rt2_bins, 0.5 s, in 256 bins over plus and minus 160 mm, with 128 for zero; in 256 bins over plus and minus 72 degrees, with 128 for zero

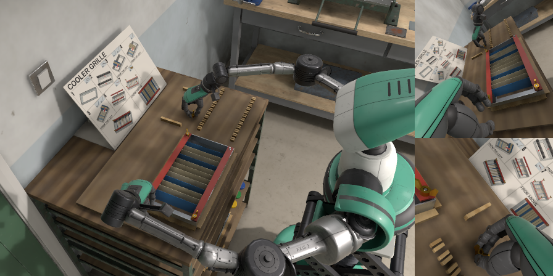R 687 -163 33, -1 0 -100, 92 40 -1, 6, tips 15 36 125, 24 57 125, 6 57 126, -10 40 59, -21 40 54. L 575 369 202, 0 -6 -100, -31 95 -5, 22, tips 15 -28 124, 24 -66 125, 6 -65 125, -10 -40 66, -22 -39 59. Base. Camera 228 778 1080, 25 -61 -75, -92 -40 1

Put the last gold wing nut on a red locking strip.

0 89 153 153 128 128 131 255 127 125 129 128 128 128 128 129 128 127 130 127 128 129 127 128 128 128 128 128 128 195 128 128 128 128 128 128 128 128 128 128 128 128 128 128 128 128 128 128
